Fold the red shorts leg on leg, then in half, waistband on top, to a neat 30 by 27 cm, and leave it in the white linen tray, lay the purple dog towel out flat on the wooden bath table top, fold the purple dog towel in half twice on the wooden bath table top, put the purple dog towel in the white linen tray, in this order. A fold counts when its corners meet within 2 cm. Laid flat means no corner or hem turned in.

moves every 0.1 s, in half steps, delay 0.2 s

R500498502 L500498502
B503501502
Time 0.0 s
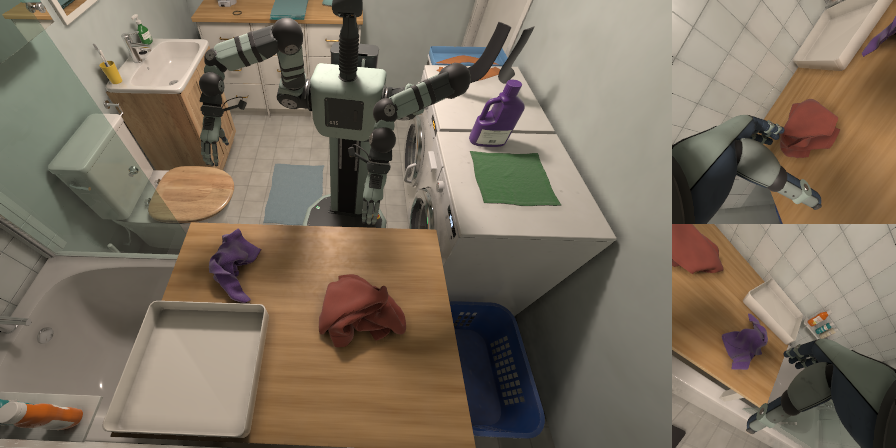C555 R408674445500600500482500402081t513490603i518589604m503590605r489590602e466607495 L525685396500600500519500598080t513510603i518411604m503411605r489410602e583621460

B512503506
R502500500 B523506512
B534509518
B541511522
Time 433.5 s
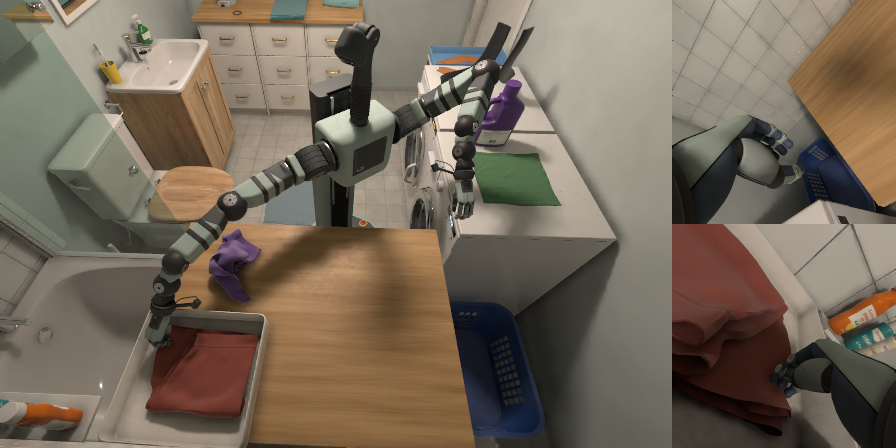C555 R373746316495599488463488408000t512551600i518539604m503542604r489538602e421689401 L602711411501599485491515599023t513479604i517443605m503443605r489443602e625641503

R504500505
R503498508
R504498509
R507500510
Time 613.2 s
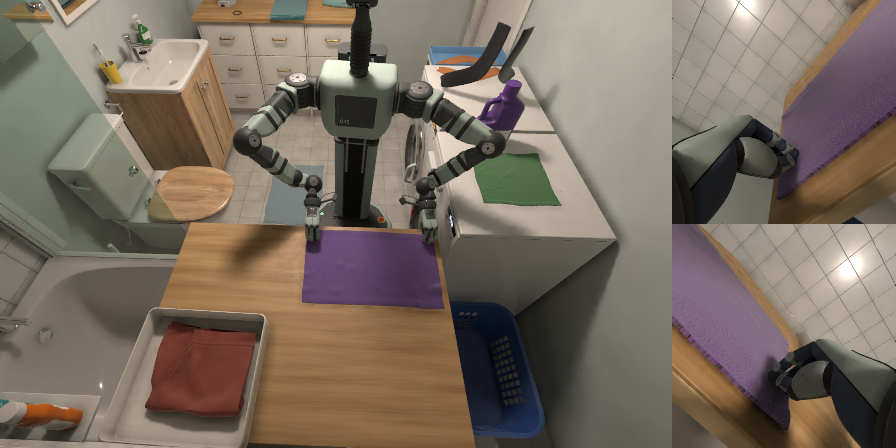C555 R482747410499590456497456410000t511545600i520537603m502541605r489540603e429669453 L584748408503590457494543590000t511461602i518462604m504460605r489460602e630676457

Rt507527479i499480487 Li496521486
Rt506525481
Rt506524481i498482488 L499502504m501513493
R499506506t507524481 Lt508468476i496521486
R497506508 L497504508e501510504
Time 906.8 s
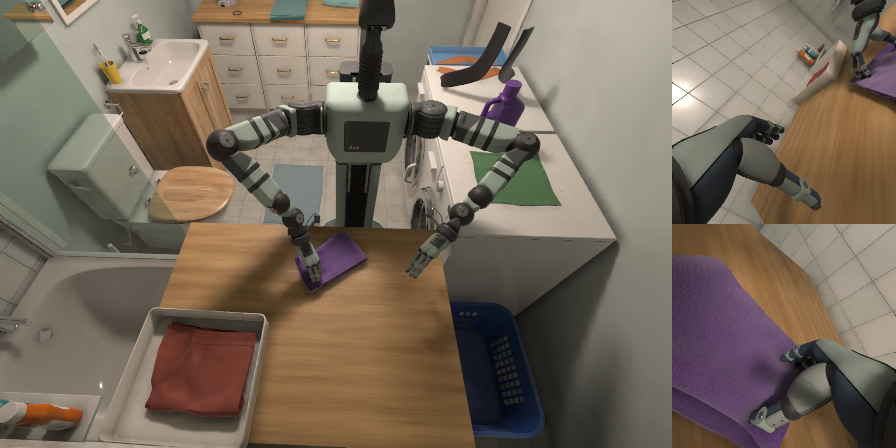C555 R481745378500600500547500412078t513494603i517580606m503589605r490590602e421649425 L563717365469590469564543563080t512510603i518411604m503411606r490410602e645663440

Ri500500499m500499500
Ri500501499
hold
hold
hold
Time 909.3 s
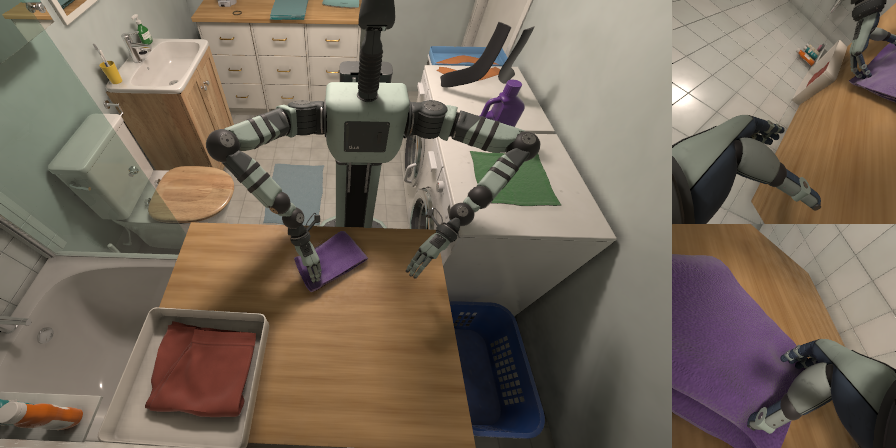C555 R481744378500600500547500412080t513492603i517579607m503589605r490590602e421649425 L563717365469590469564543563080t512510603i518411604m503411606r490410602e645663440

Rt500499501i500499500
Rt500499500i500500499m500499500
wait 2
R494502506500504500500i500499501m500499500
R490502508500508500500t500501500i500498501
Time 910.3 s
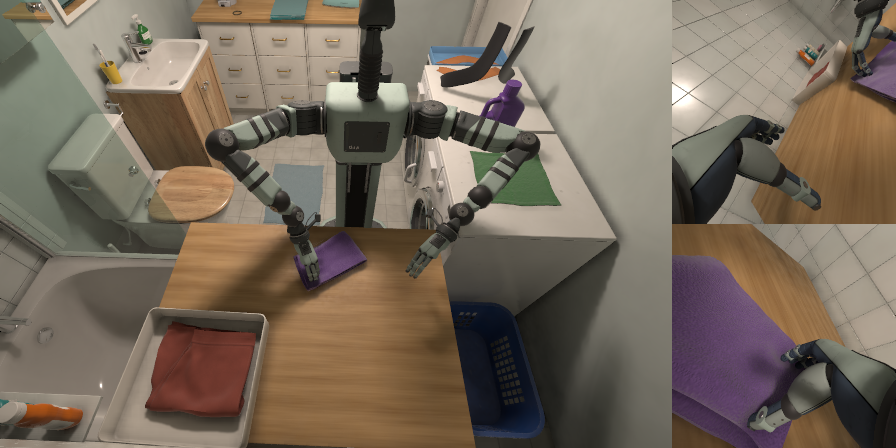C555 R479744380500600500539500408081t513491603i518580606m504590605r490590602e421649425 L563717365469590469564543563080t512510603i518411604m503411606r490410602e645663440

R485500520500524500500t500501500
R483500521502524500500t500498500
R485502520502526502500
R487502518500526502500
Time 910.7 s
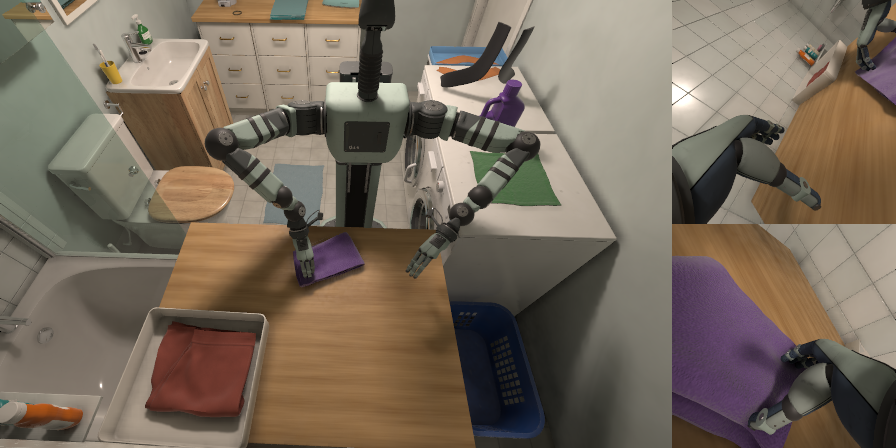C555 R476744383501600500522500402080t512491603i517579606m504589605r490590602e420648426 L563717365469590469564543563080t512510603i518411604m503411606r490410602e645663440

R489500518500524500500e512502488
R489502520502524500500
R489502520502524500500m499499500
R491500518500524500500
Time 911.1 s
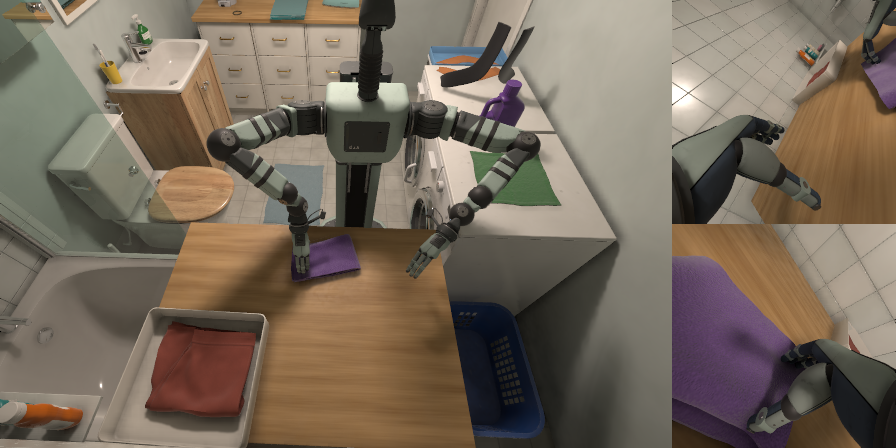C555 R474745387500600500503500400081t512490603i517579606m504589605r490590602e423648423 L563717365469590469564543563080t512510603i518411604m503411606r490410602e645663440

R491500518500526502500i500498500
R493502520500526502500i500498501
R495502518500524500500
R493500518502524500500
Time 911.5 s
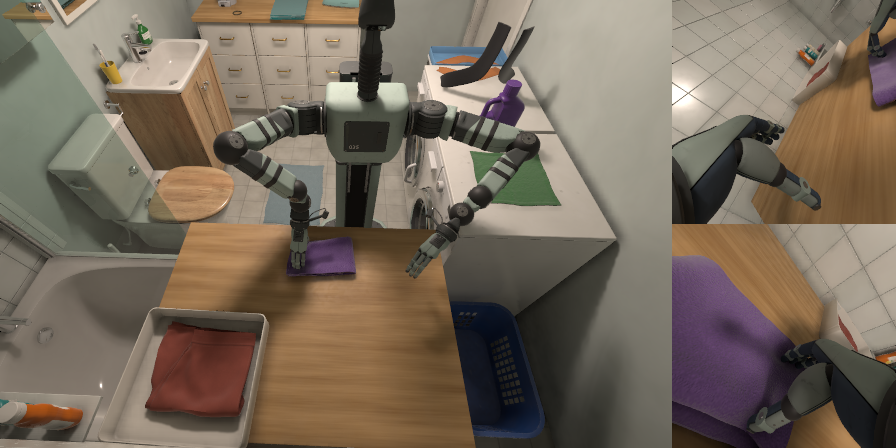C555 R472745391500600500484500401081t512490603i517579606m503589605r490590602e432646417 L563717365470590469564543563080t512510603i518411604m503411606r490410602e645663440

R493500520502524500500
R495500518500524500500i501499500m500500501
R497502518500526500500i501500500
R497502518502526500500i501501500e571490476
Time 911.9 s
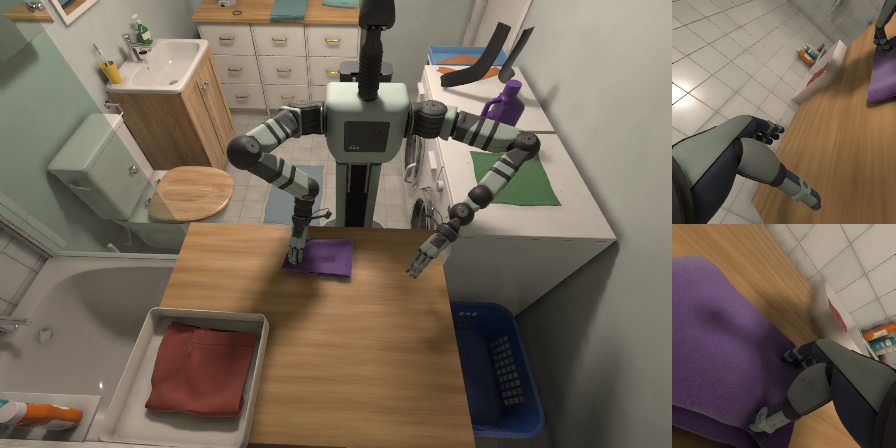C555 R471745394501600500466500406081t513490603i517578607m503589605r490590602e442645411 L563717365470590469564543563080t512510603i518411604m503411606r490410602e645663440

R498500516500522502500e573482480
R498500514500520502500i500501499e564484486
R498500512500516500500i500501499e540490491
R498500508500510500500i499502499e518496495
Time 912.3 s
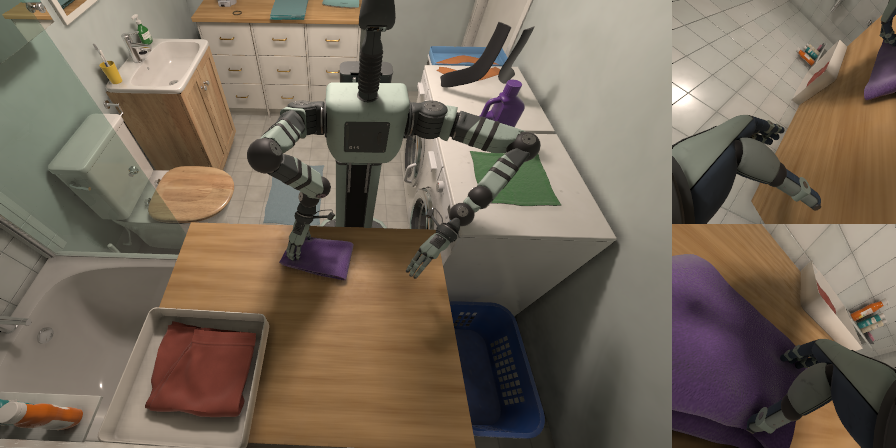C555 R471745397500600500451500413081t513490603i518580607m504590606r490590602e457642407 L564717365469590469564543563080t512510603i518411604m503411606r490410602e645664440

R496502506m499499500e506500498
hold
Ri499500500
Ri500499500
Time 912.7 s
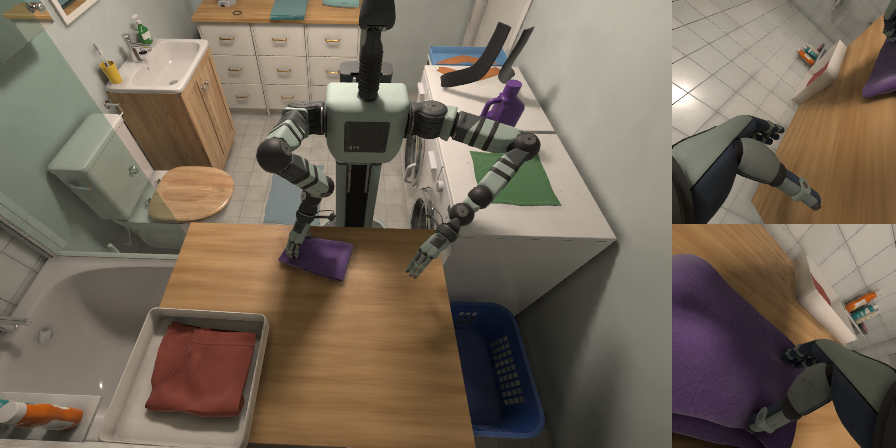C555 R471745398500600500447500415081t513490603i517581606m503590606r490590602e461641406 L563717365469590469564543563080t512510603i518411604m503411606r490410602e645663440

Rm500500499
hold
Ri500498501
R500500504500502498500
Ri500497501
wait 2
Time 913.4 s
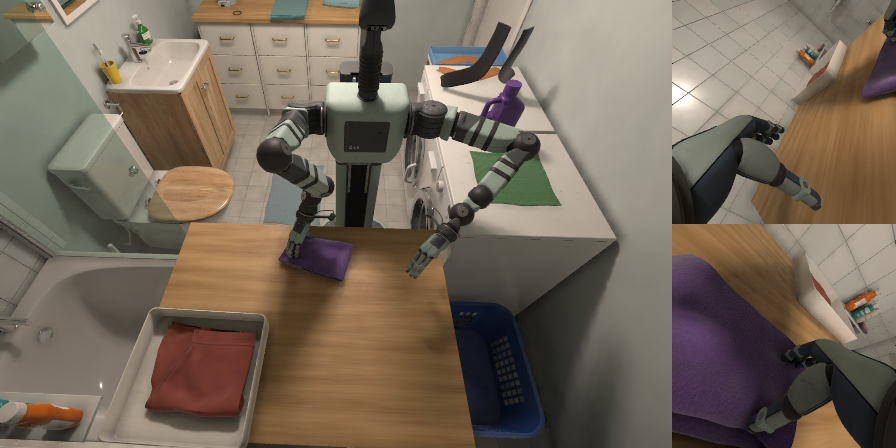C555 R471745398500600500447500415081t513490603i517580606m503590605r490590602e461641406 L563717365469590469564543563080t512510603i518411604m503411606r490410602e645663440

R498500504502502500500i500499500m500499501
R498500506502506500500e514494500
R498500508500510500500e536490499
R500500510500514500500e538494499
R500500514500520500500
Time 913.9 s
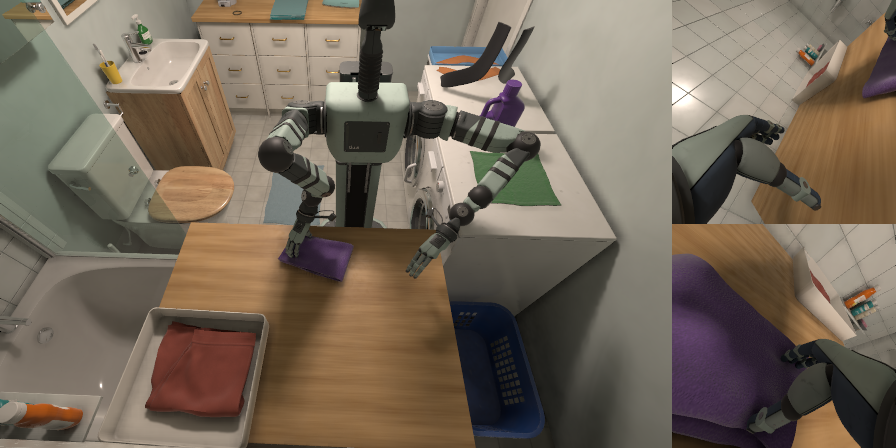C555 R471745399500600500443500418081t513490603i517580606m504589605r490590602e465640406 L563717365469590469564543563080t512510603i518411604m503411606r490410602e645663440

R500500514500524500500
R500502514500524500500e538494499
R500500514500524500500i499500500e540490503
R500500514500524500500i500501500m499500500e526496501
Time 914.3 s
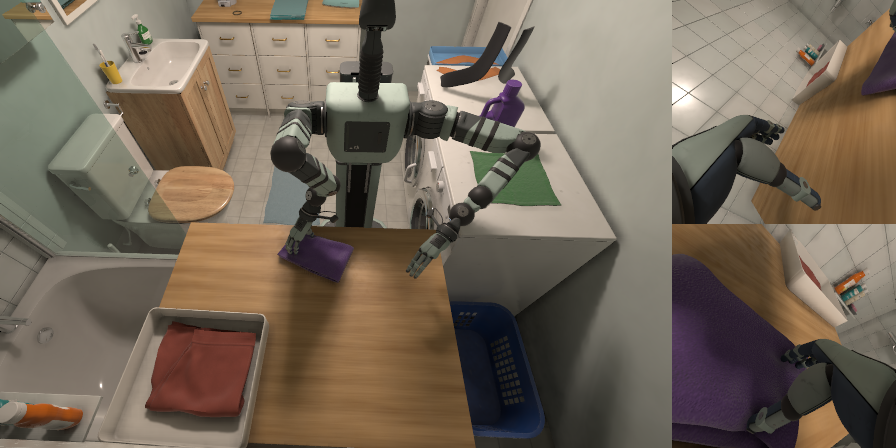C555 R471745401500600500430500428081t513490603i517580606m504590605r490590602e473639406 L563717365469590469564543563080t512510603i518411604m503411606r490410602e645663440

R502500514500524500500
R502500512500524500500
R502502512500526498500
R504500512500524498500
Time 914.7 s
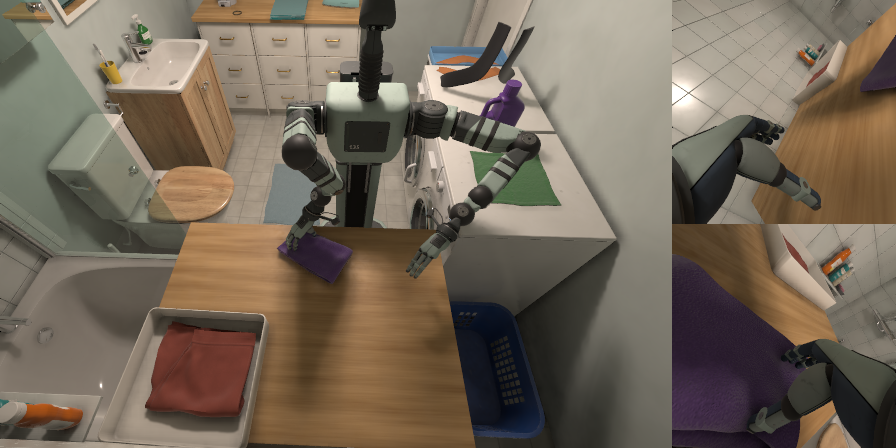C555 R472745404500600500418500442081t512490603i517581606m503590605r490590602e478639406 L563717365469590469564543563080t512510603i518411604m503411606r490410602e645663440

R504500510500524500500
R504500508500524500500
R506500510500524500500m500499500
R506500510500524500500
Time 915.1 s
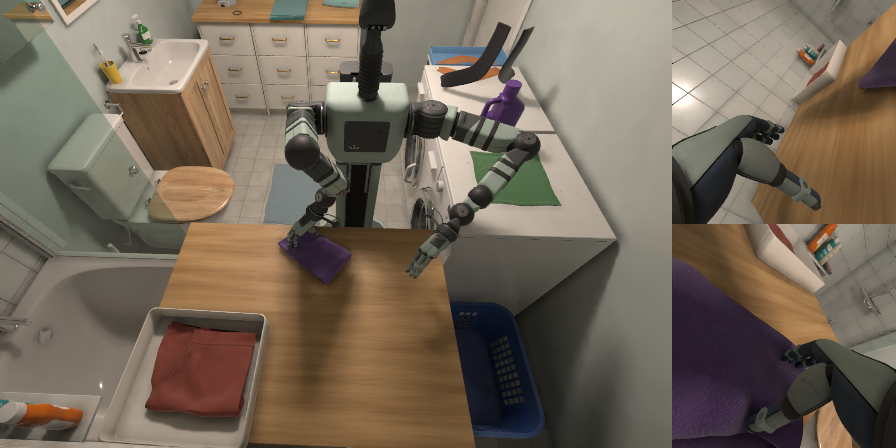C555 R473745406500600500410500456081t512490603i517581606m503590605r490590602e479639406 L563717365469590469564543563080t512510603i518411604m503411606r490410602e645663440

R504500508500524500500e514492504
R504500506500524500500i500501499e516490506
R506500506500526500500
R506500506500526498500
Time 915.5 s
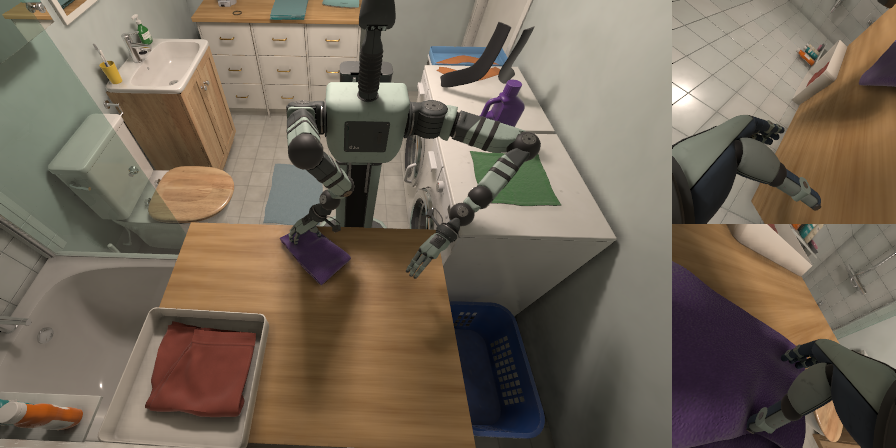C555 R475745407500600500403500476081t512490603i517581606m503590605r490590602e482638407 L563717365469590469564543563080t512510603i518411604m503411606r490410602e645663440

R506500504500524498500
R506502504500522500500i500499501
R504500502500520500500i500498501
R504500502500516500500i500497501
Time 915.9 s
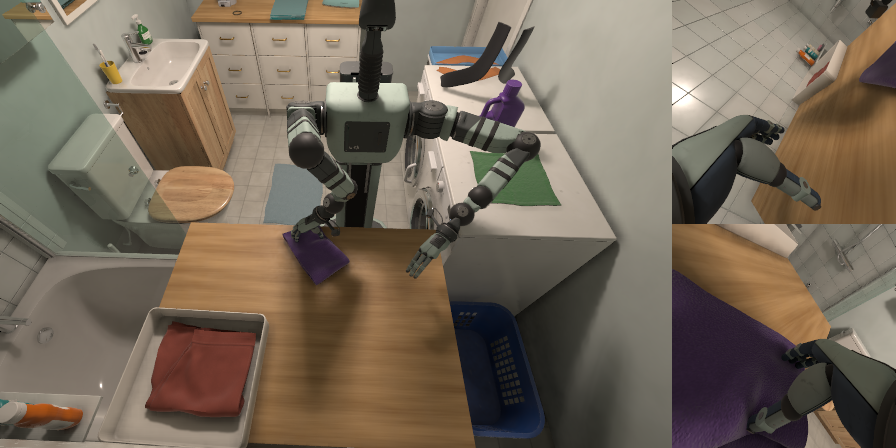C555 R477745408501600500400501492081t512490603i517582605m503590605r490590602e482638407 L563717365469590469564543563080t512510603i518411604m503411606r490410602e645663440

R502500502500512500500
hold
R500500502500502498500
hold
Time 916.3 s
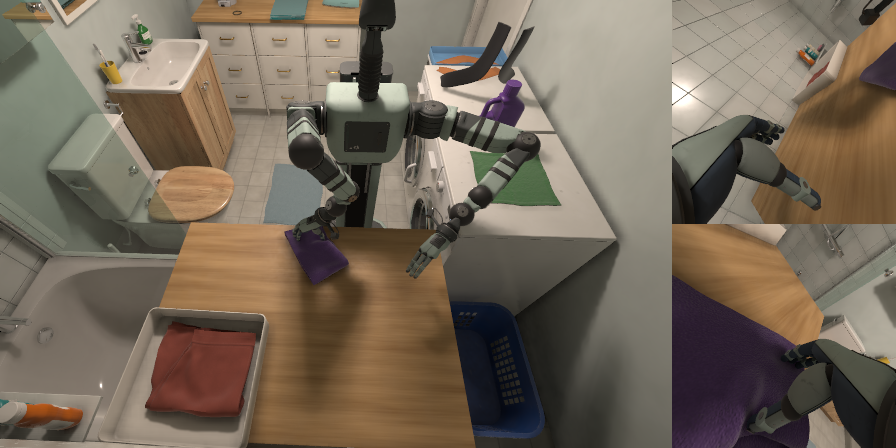C555 R477745408500600500400500503081t512490603i517580606m503590605r490590602e482639407 L563717365469590469564543563080t512510603i518411604m503411606r490410602e645663440

hold
Ri500499500
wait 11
Rm499500501
hold
hold
hold
hold
hold
Ri500498500m500499499
hold
Rm500500499
hold
hold
Ri501498501
hold
hold
hold
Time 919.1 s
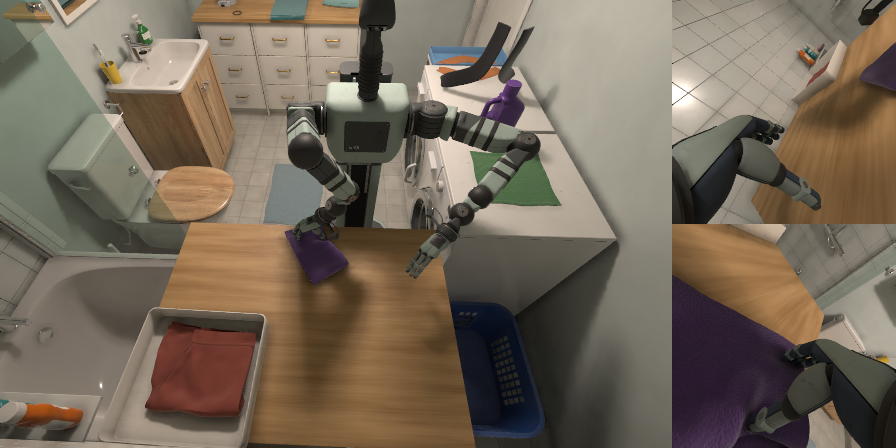C555 R478745408501600500400501503081t512490603i517579606m503589605r490590602e481638407 L563717365469590469564543563080t512510603i518411604m503411606r490410602e645663440

Ri500499500
hold
R498500502
R498494502i499500500m500500501
R498488502500498500500i500501500
R500480504500494500500
R500474504498492500500i500506499
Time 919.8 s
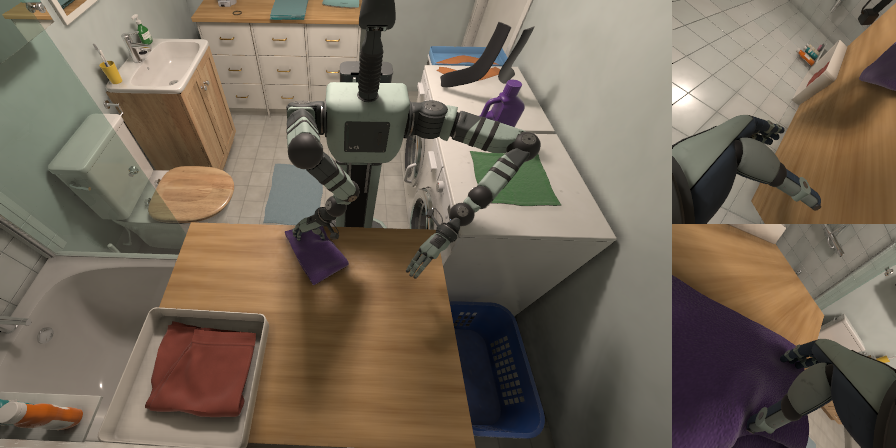C555 R478744408501600500400501503081t513490603i517579606m503590605r490590602e481637407 L563717365469590469564543563080t512510603i518411604m503411606r490410602e645663440

R498476506498490502500i500509498
R496480506500486502500m500500499
R494486506500480500500
R492490508500476500500i500502499
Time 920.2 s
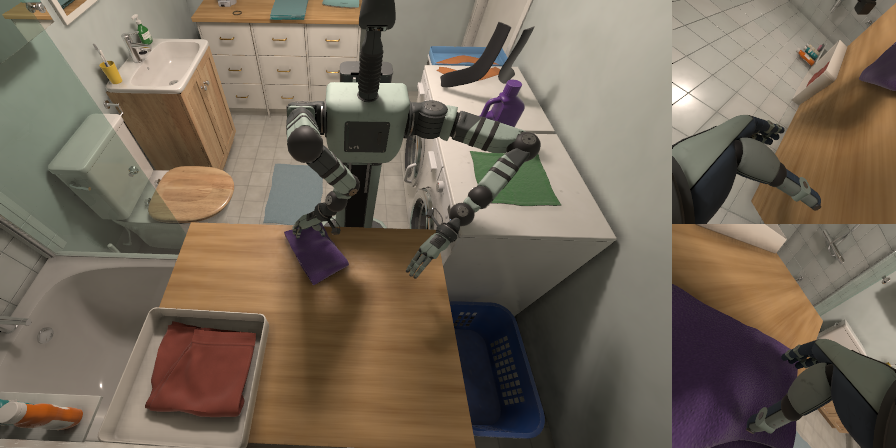C555 R478739409500600499400500496081t513490603i517586605m503589606r490590602e482633409 L563717365469590469564543563080t512510603i518411604m503411606r490410602e645663440

R486494510500474500500
R482494511500474500500
R480496513500478500500
R480498513500480502500
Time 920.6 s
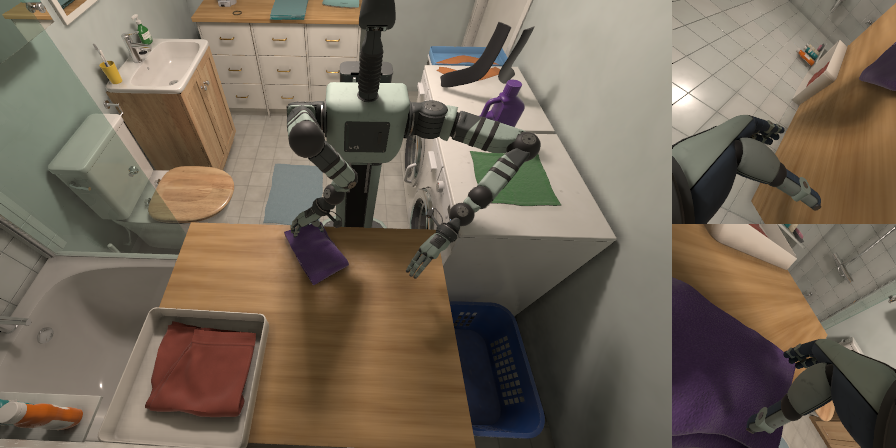C555 R476737410500600499403500478081t513490603i517589604m503589605r490590602e482631410 L563717365469590469564543563080t512510603i518411604m503411606r490410602e645663440

R482498511500484502500
R488498508500490500500
R492500504
R496500504500498500500
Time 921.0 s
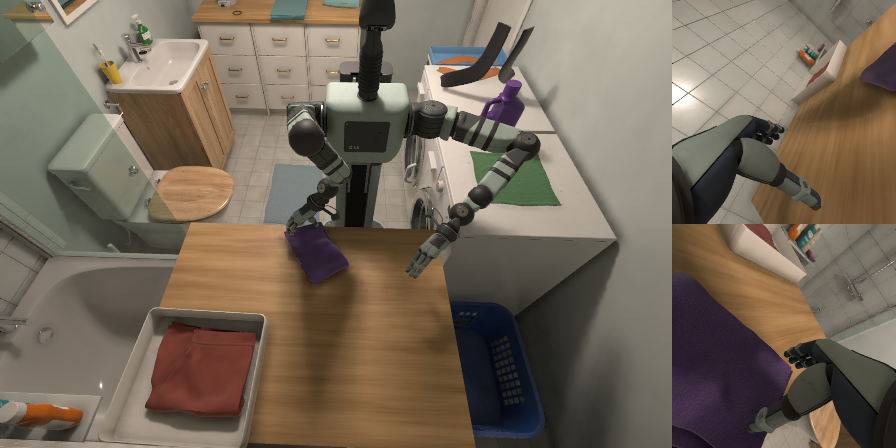C555 R472736412499600499406499465081t513490603i517589604m503589605r490590602e482630410 L563717365469590469564543563080t512510603i518411604m503411606r490410602e645663440

hold
hold
hold
hold
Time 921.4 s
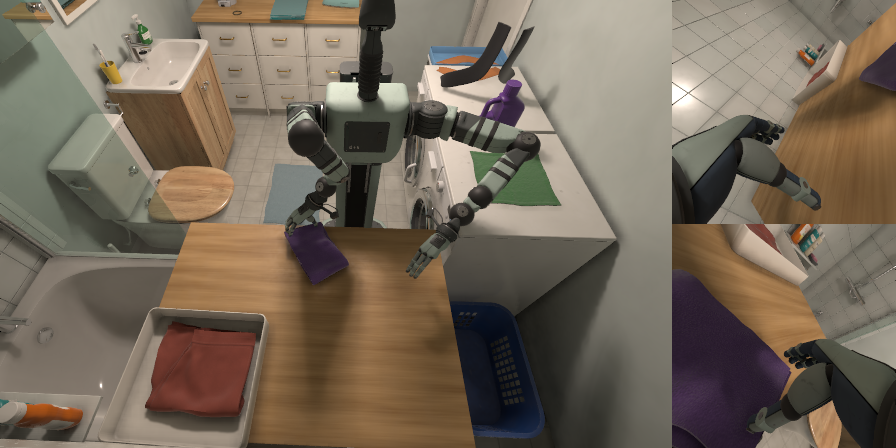C555 R472737412499600499407499463081t513490603i517589604m503589605r490590602e482631410 L563717365469590469564543563080t512510603i518411604m503411606r490410602e645663440

R496500500
hold
R496500502
hold
R498500502
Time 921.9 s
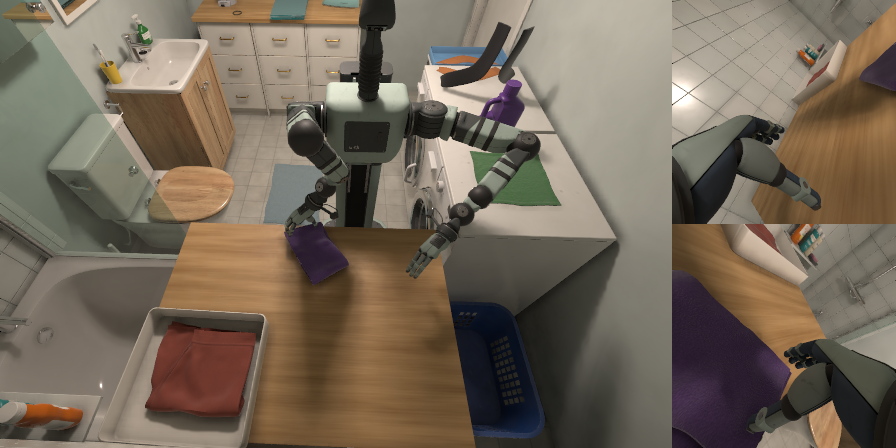C555 R471737412499600499407499463081t513490603i517589604m503589605r490590602e482631410 L563717365469590469564543563080t512510603i518411604m503411606r490410602e645663440

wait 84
R498506502
R498514502
R498518502
R498522502
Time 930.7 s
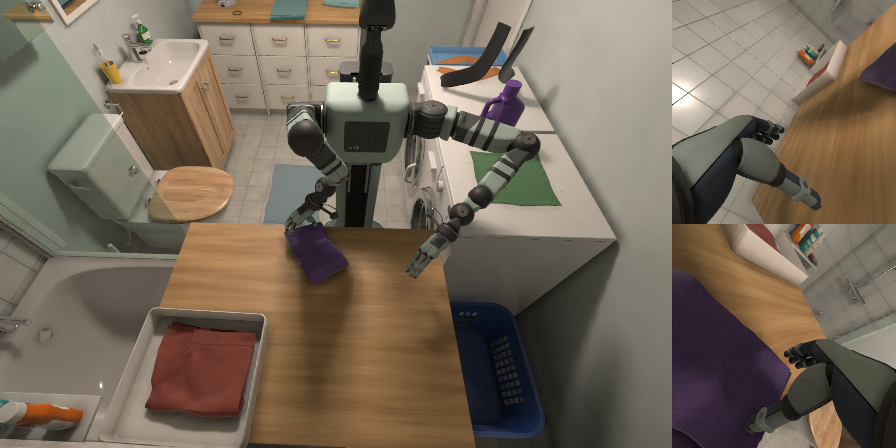C555 R471738412499600499407499463081t513490603i517589604m503589605r490590602e482632409 L563717365469590469564543563080t512510603i518411604m503411606r490410602e645663440

R498524502
R498522502
R498518504
R498516502500500498500
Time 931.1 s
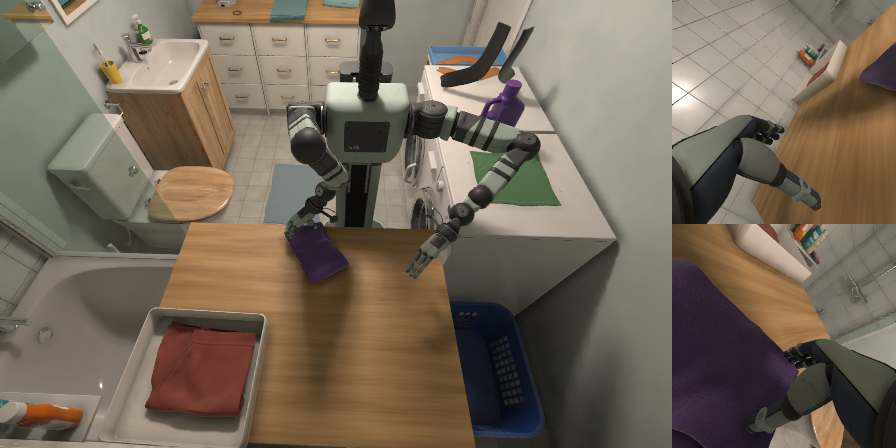C555 R471743412499600499407499463081t513490603i517589604m503589605r490590602e484637407 L563717365469590469564543563080t512510603i518411604m503411606r490410602e645663440

hold
hold
Rm500500501
hold
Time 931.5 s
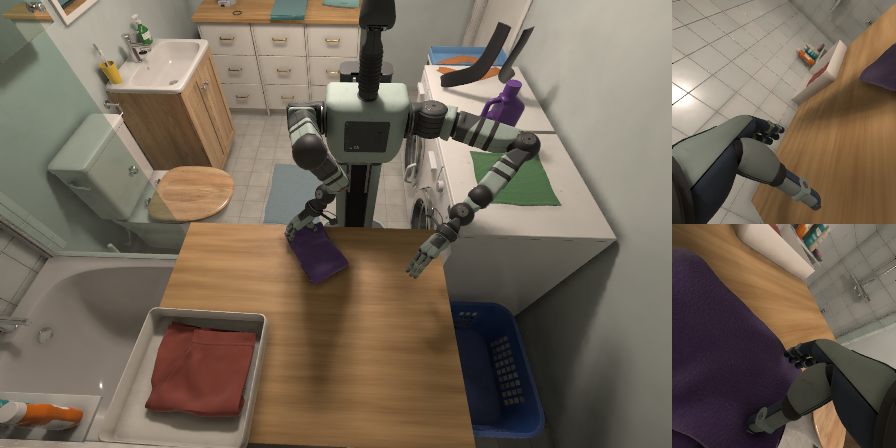C555 R471745412499600499407499463081t513489603i517589604m503590605r490590602e484639407 L563717365469590469564543563080t512510603i518411604m503411606r490410602e645663440

hold
Ri501499500
hold
Rt500501500
Rt501502500
Ri500499500
Rt501503501i500497501
Rt501503501i500496501
Rt501504501i500495502m500500499
Rt500504501i500494502
Ri499494502
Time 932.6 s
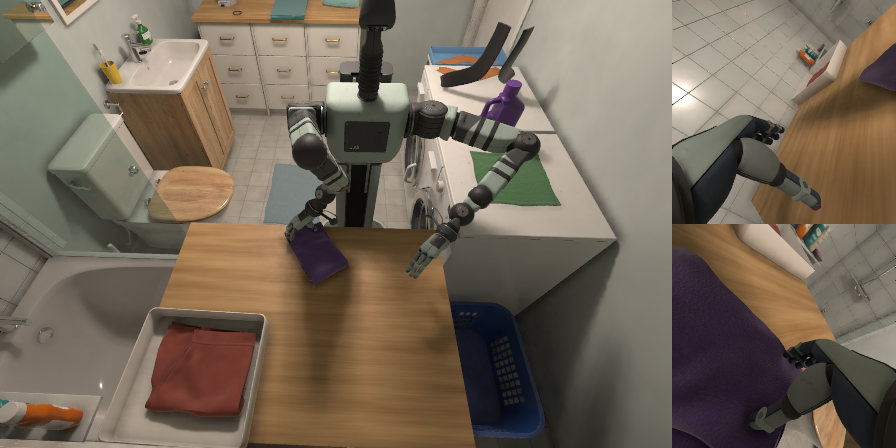C555 R471745412499600499407499463081t513492603i518586605m503590605r490590602e484639407 L563717365469590469564543563080t512510603i518411604m503411606r490410602e645663440

Rt500501500i499494501
hold
hold
Ri500497501m500500501
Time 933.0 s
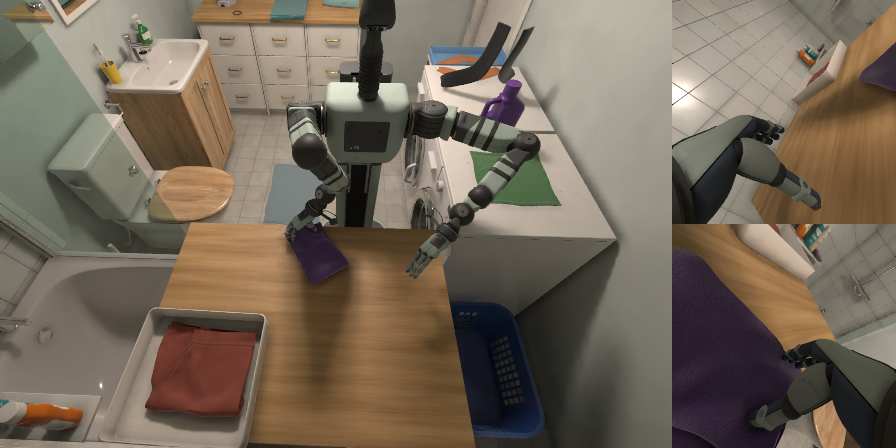C555 R471745412499600499407499463079t513493603i517581606m503589605r490590602e484639407 L563717365469590469564543563080t512510603i518411604m503411606r490410602e645663440

hold
hold
Rm500501500
hold
Ri500498500
Ri500499500
hold
R500502502
R500504502i500499500
R498506502
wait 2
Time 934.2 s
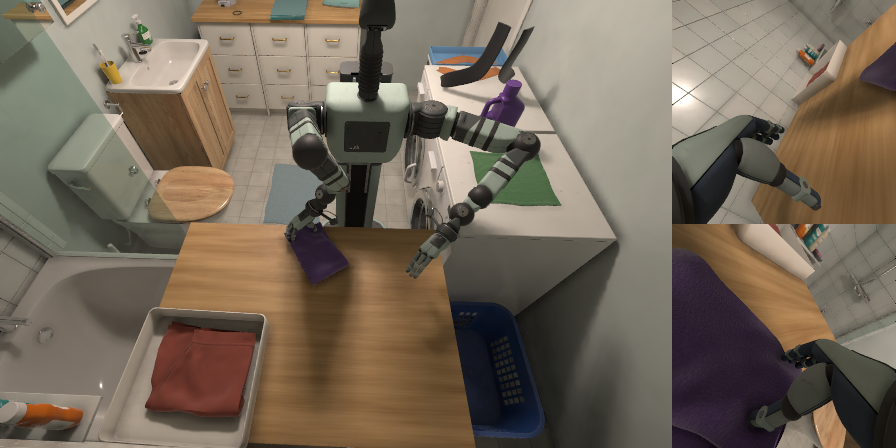C555 R471745412499600499407499463079t513494603i517581606m503590605r490590602e484640407 L563717365469590469564543563080t512510603i518411604m503411606r490410602e645663440

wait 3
Ri500498500m500501499
hold
Ri500497501
hold
Ri500496501
hold
Rm500501501
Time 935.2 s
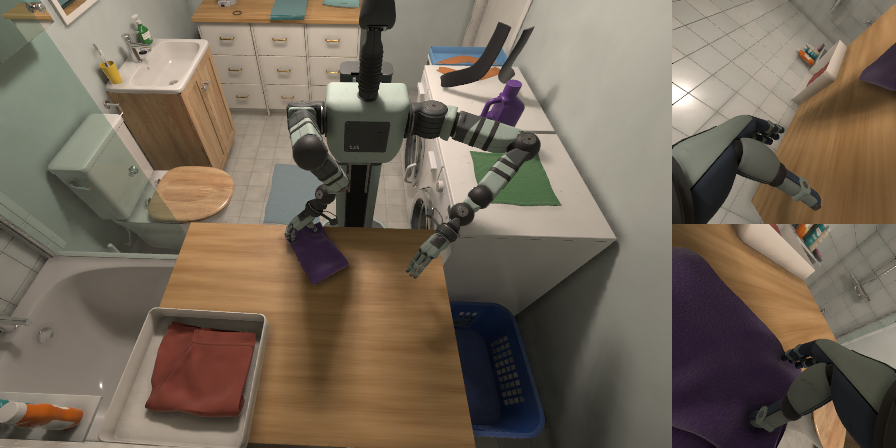C555 R471746412499600499407499463079t513493603i517580606m503590605r490590602e484640407 L563717365469590469564543563080t512510603i518411604m503411606r490410602e645663440

hold
Ri500498501
Ri500498500
hold
hold
Ri500498500
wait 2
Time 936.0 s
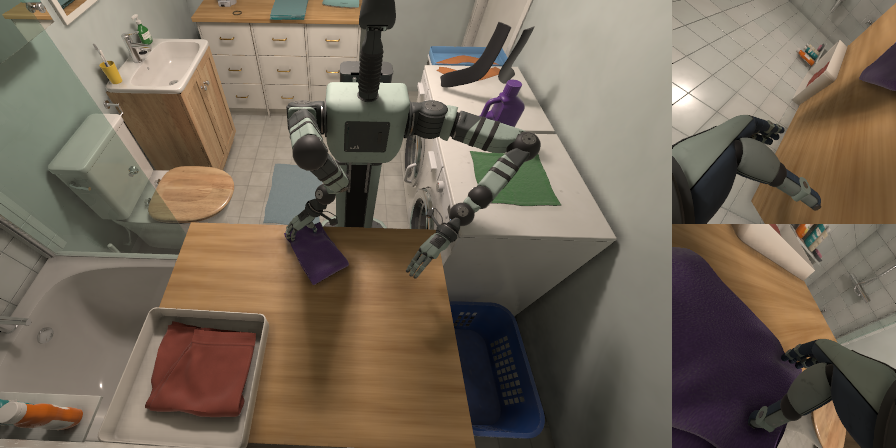C555 R471746412499600499407499463079t513493603i517580606m503590605r490590602e484640407 L563717365469590469564543563080t512510603i518411604m503411606r490410602e645663440

Ri500497501m500500499
hold
Ri500496501
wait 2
R500504504500502500500
R500504506500504500500m499500501
R498502508500506498500
R498502510500508498500
R498504510500510500500i500498500
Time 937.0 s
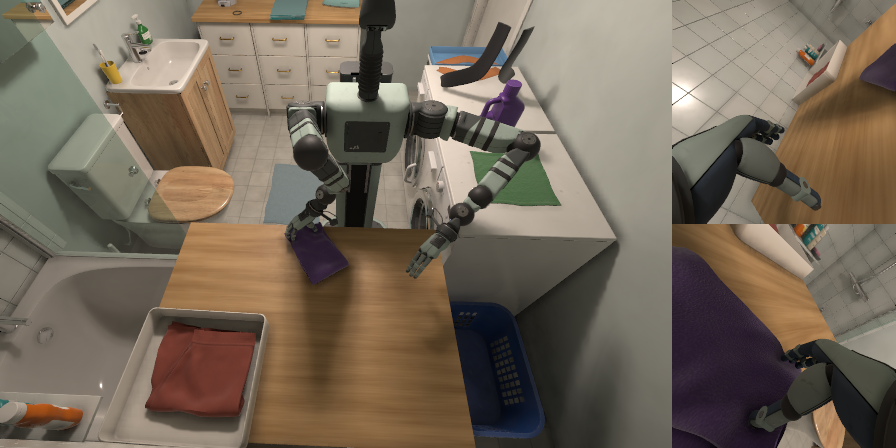C555 R471745412499600499406499466079t513494603i518580606m503590605r490590602e484640407 L564717365469590469564543563080t512510603i518411604m503411606r490410602e645663440

R498504512502510500500e492508496
R498502514502512500500
R498504512500512498500
R498504512500512498500t499500500
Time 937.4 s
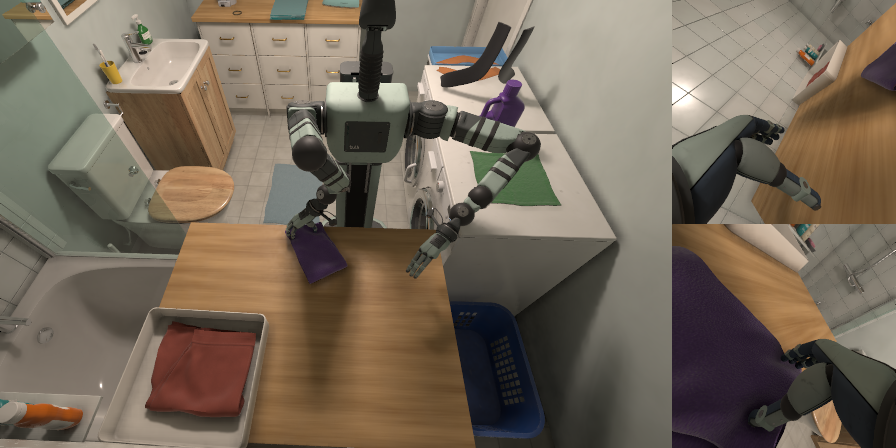C555 R471745414499600500404499473078t514494603i518580606m503590606r490590602e483640406 L564717365469590469564543563080t512510603i518411604m503411606r490410602e645663440

R498502512500512500500
R498502510500510500500i500498501
R498504510500508500500m500500499
R498504508500506498500i499497501
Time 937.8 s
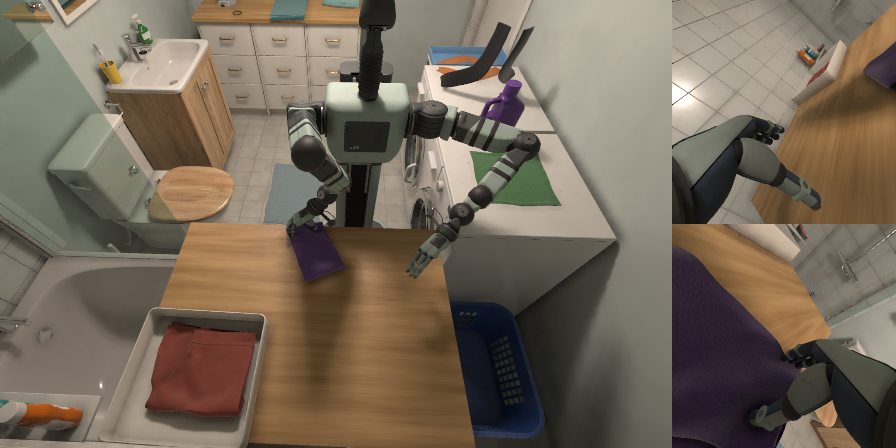C555 R471745416499600499402499481078t514494603i518580606m503590606r490590602e483640406 L563717365469590469564543563080t512510603i518411604m503411606r490410602e645663440

R498502508500506498500i499498500
hold
R498504504i499500500
Rt498500500m500500501
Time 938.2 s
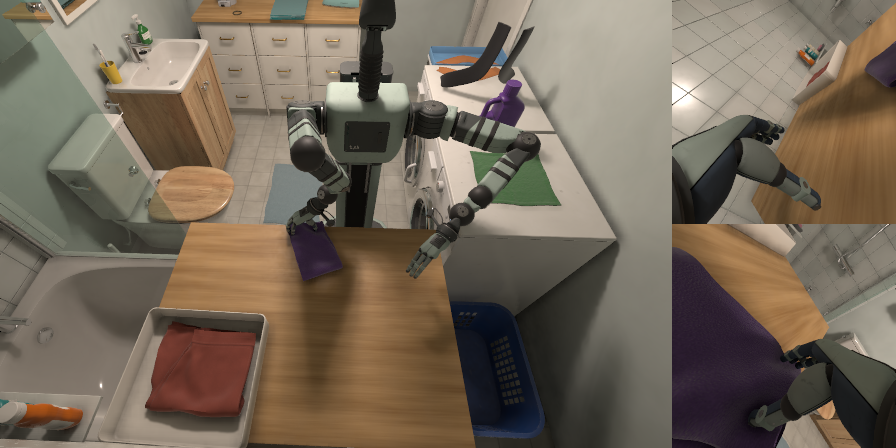C555 R471746417499600499401499485078t514494603i517579606m503590605r490590602e482640406 L563717365469590469564543563080t512510603i518411604m503411606r490410602e645663440

Ri499500500
hold
Ri499501499
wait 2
Ri500501500
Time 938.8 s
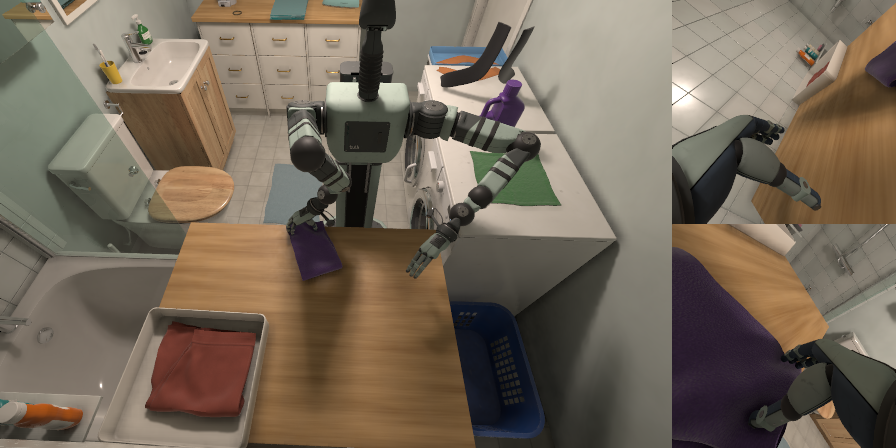C555 R471746417499600499401499485079t513493603i517580606m503590605r490590602e482640406 L563717365469590469564543563080t512510603i518411604m503411606r490410602e645663440

Rt500501500
Ri500500501
hold
Ri500499500
hold
Ri500501500
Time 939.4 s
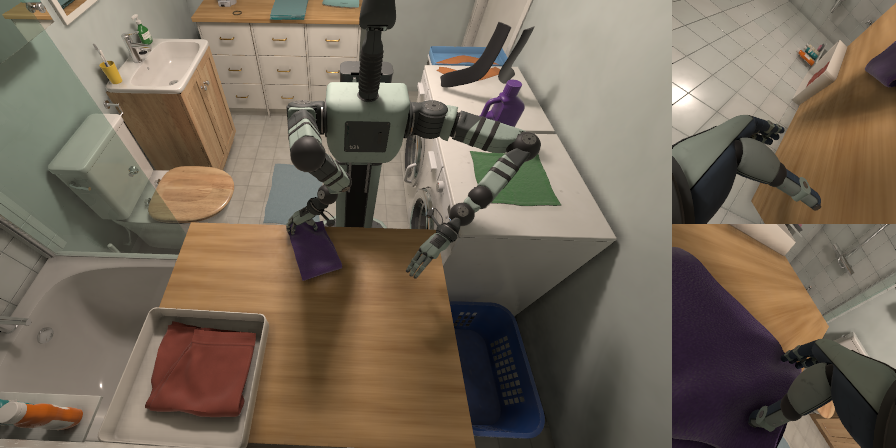C555 R471746417499600499401499485078t513494603i517580607m503590605r490590602e482640406 L564717365469590469564543563080t512510603i518411604m503411606r490410602e645663440

Ri500501500
hold
Ri500502499
Rm501500499
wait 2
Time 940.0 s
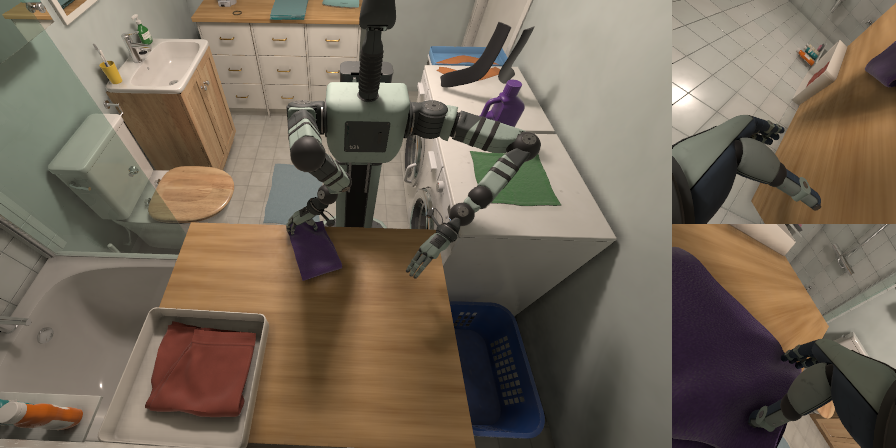C555 R471746417499600499401499485079t513494603i518581606m504590605r490590602e482640406 L563717365469590469564543563080t512510603i518411604m503411606r490410602e645663440

Ri499502500
Ri499501500
Rm500499501
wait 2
Rt501500500
hold
R498502504500502500500
R498502506500504500500
R498504506500506500500m499499501
R498504508500508500500
